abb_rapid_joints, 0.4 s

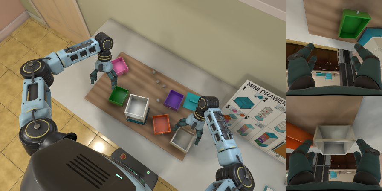R joints 54 32 -72 75 83 -104 134, 404 -178 917, -53 2 -85, -4 -100 0, 109, tips 19 -63 131, 19 62 131, -19 63 131, -19 -62 131. L joints 65 56 -76 81 98 -106 131, 407 317 995, -51 -15 -85, 26 -96 1, 98, tips 19 57 131, 19 -57 131, -19 -56 131, -19 56 131. Torso joints 818. Base. Camera 160 -69 1855, 31 19 -93, 50 -86 0
T_ROB_R: MoveAbsJ [54.4,31.8,-72.1,74.9,83.4,-103.8,133.8], vmax, fine, tool0;
T_ROB_R: g_MoveTo 109.0;
T_ROB_R: Set_thumb [18.6,-62.7,131.1];
T_ROB_R: Set_index [18.6,62.5,131.1];
T_ROB_R: Set_middle [-18.6,62.5,131.1];
T_ROB_R: Set_ring [-18.6,-62.5,131.1];
T_ROB_L: MoveAbsJ [64.7,55.8,-75.6,80.9,98.1,-105.5,130.7], vmax, fine, tool0;
T_ROB_L: g_MoveTo 97.6;
T_ROB_L: Set_thumb [18.8,56.6,130.9];
T_ROB_L: Set_index [18.6,-57.2,131.3];
T_ROB_L: Set_middle [-18.6,-56.1,131.5];
T_ROB_L: Set_ring [-18.6,56.2,131.4];
Set_torso [818.0];
Set_base [0.0,0.0,0.0];

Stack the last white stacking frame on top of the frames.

T_ROB_R: MoveAbsJ [52.9,30.0,-73.1,70.7,81.5,-100.9,131.2], vmax, fine, tool0;
T_ROB_R: g_MoveTo 78.6;
T_ROB_R: Set_thumb [18.6,-46.3,134.2];
T_ROB_R: Set_index [18.6,38.4,135.2];
T_ROB_R: Set_middle [-18.6,38.4,135.2];
T_ROB_R: Set_ring [-18.6,-38.3,135.2];
T_ROB_L: MoveAbsJ [64.6,55.7,-75.7,80.8,98.0,-105.5,130.7], vmax, fine, tool0;
T_ROB_L: g_MoveTo 96.9;
T_ROB_L: Set_thumb [18.8,56.6,130.7];
T_ROB_L: Set_index [18.6,-56.6,130.6];
T_ROB_L: Set_middle [-18.6,-56.4,131.0];
T_ROB_L: Set_ring [-18.6,56.6,130.9];
Set_base [0.0,-0.1,0.0];
